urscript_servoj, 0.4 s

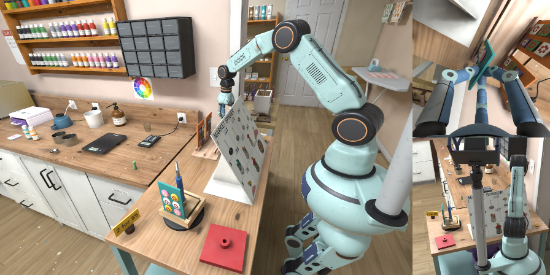R joints 27 36 83 4 55 -29, 522 -262 156, 5 0 -100, 100 -2 5, 2, tips 0 -12 146, 7 4 144, -5 4 146. Torso joints 315. Base. Camera 239 721 603, 33 -81 -49, -93 -35 -5
servoj([0.4765, 0.6317, 1.4440, 0.0785, 0.9527, -0.5000])
rq_move(252)
set_thumb([0.000, -0.012, 0.146])
set_index([0.007, 0.004, 0.144])
set_middle([-0.005, 0.004, 0.146])
set_torso([0.315])
set_base([0.000, 0.000, 0.0000])

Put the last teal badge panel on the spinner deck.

servoj([0.4769, 0.6114, 1.4369, 0.0771, 0.9796, -0.4979])
rq_move(250)
set_thumb([0.000, 0.003, 0.138])
set_index([-0.009, -0.006, 0.133])
set_middle([0.012, -0.008, 0.132])
